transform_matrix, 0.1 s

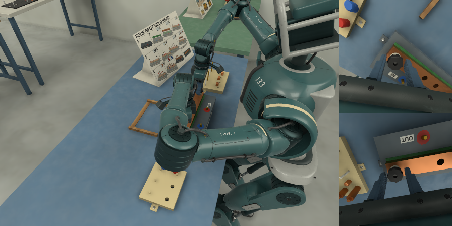R 353 -129 102, 0 -1 -100, -4 100 -1, 40. L 354 131 101, -1 0 -100, 42 -91 0, 40. Base. Camera 184 723 736, 26 -69 -68, -94 -35 -1
right matrix: -0.999 -0.040 -0.002 0.353 -0.040 0.999 -0.006 -0.129 0.002 -0.006 -1.000 0.102; gripper: 0.040
left matrix: 0.906 0.424 -0.007 0.354 0.424 -0.906 -0.005 0.131 -0.008 0.001 -1.000 0.101; gripper: 0.040
base: 0.000 0.000 0.000

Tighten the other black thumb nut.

right matrix: -0.855 -0.519 0.001 0.354 -0.519 0.855 -0.005 -0.129 0.002 -0.005 -1.000 0.102; gripper: 0.039
left matrix: 0.587 0.809 -0.008 0.354 0.809 -0.587 0.000 0.130 -0.005 -0.006 -1.000 0.101
